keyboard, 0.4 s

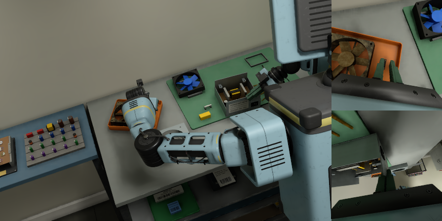R 207 1143 1150, -78 60 -19, 24 0 -97, 2. L -222 1187 1173, 9 86 50, 98 0 -19, 15. Base. Camera 1235, -9 71 69, 99 13 0

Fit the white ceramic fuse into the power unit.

R> x2 L> d73 r18 w7 k2 e18 j1 z13
